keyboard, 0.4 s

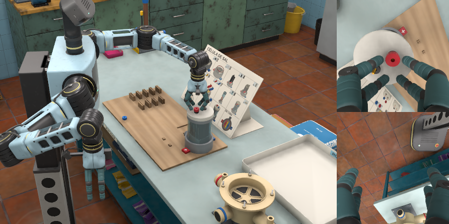R -223 930 1062, 0 100 0, -10 0 100, 112, tips 19 -66 131, 19 66 131, -19 66 131, -19 -66 131. L 125 1021 1671, 0 100 1, -100 0 4, 30, tips 19 23 131, 19 -23 131, -19 -14 128, -19 14 128. Base. Camera 1248, 0 53 85, 100 0 0

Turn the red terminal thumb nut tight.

L> a4 q12 thumb 0 -2 1 index 0 1 0 middle 0 -3 2 ring 0 4 2
